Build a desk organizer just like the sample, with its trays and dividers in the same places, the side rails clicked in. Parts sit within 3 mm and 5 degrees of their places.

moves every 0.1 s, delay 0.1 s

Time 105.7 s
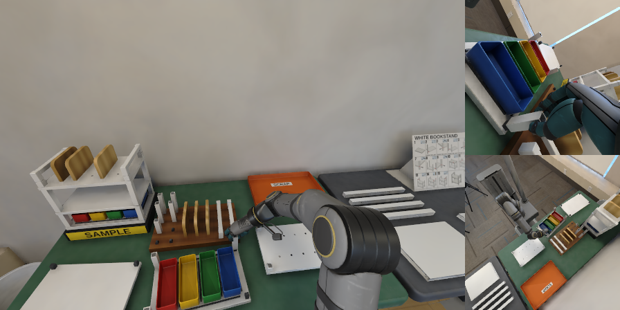C531 R501654355484596523404489475013t512526605i517551605m503551606e541565291

R501508500
R500508501
R500508501
R500506501
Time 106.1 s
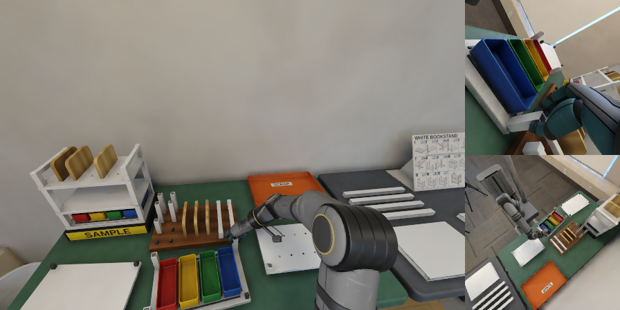C531 R501657355484596523404489475013t512526605i517551605m503551606e542566292

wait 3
Rt501511497i500493498m501496499
Rt500502500i500499500m500499500
Rt500499500i500501500m500501500
Rt500499500i500501500m500502500
Rt500498500i500502500m500502500
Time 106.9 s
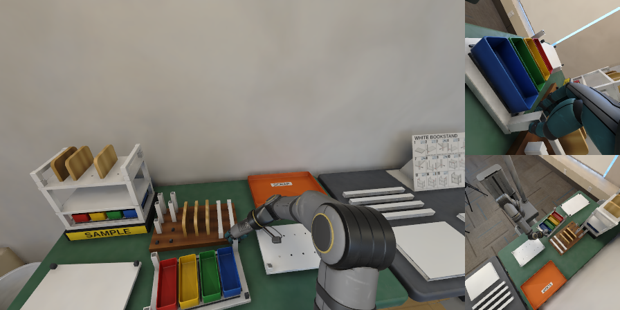C531 R501658355484596524404489475015t512524605i517552606m503552606e542566293

Rt500498500i500503500m500503500
R500500500t500494499i500507499m500507499
Rt501496499m500505499
Rt501497500i500504500
